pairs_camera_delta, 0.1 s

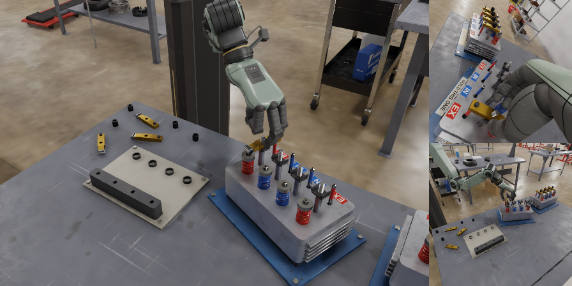R 109 -25 858, 4 81 59, 51 49 -71, 32, tips 19 30 149, 31 82 150, 8 82 150, -13 49 79. Base. Camera 703, -1 -79 -61

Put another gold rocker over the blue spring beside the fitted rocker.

position x=-18 y=-29 z=+1 rotation rx=+0.0 ry=+3.2 rz=+2.5 grip=-1 thumb thumb_x=+0 thumb_y=+0 thumb_z=+0 index index_x=+0 index_y=+0 index_z=+0 middle middle_x=+0 middle_y=+1 middle_z=+0 ring ring_x=+0 ring_y=+0 ring_z=+1 | base forward=+0 left=+0 turn_left=+0.0
